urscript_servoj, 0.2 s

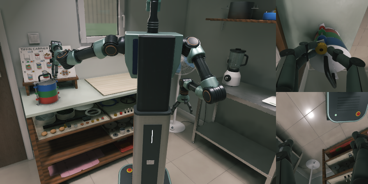R joints -50 17 139 11 -87 -77, 162 -267 794, 0 0 -100, 0 100 0, 126, tips 0 -75 146, 12 74 147, -12 74 147. L joints 23 66 64 50 -101 2, 408 715 997, -7 13 -99, -88 -47 0, 22, tips 0 20 144, 12 -18 145, -12 -20 146. Torso joints 742. Base. Camera -1075 155 1465, 92 -7 -38, -6 -100 3
servoj([-0.8755, 0.2982, 2.4226, 0.1900, -1.5266, -1.3478]) # right
rq_move(0) # right
set_thumb([0.000, -0.075, 0.146]) # right
set_index([0.012, 0.074, 0.147]) # right
set_middle([-0.012, 0.074, 0.147]) # right
servoj([0.4071, 1.1547, 1.1158, 0.8718, -1.7702, 0.0426]) # left
rq_move(211) # left
set_thumb([0.000, 0.020, 0.144]) # left
set_index([0.012, -0.018, 0.145]) # left
set_middle([-0.012, -0.020, 0.146]) # left
set_torso([0.742])
set_base([0.000, 0.000, 0.0000])

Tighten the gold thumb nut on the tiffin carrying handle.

servoj([0.5639, 1.0709, 0.9902, 0.7183, -1.8577, 0.4251]) # left
rq_move(213) # left
set_thumb([0.000, 0.020, 0.145]) # left
set_index([0.012, -0.017, 0.145]) # left
set_middle([-0.012, -0.019, 0.146]) # left
